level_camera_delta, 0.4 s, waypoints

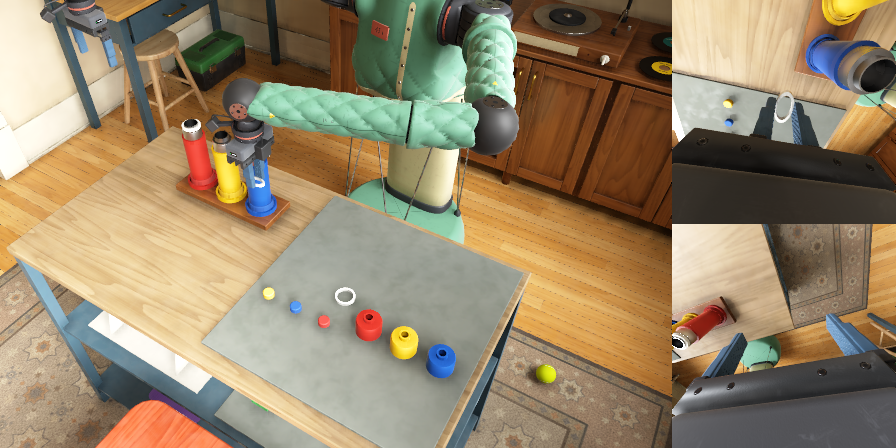R -623 754 1377, 0 100 0, -80 0 60, 110. L -194 874 1023, 0 100 0, 53 0 85, 23. Base. Camera 1080, -1 71 71, 100 1 0

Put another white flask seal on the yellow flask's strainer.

R500499500500500500500 L425441611500500500496 B500500500
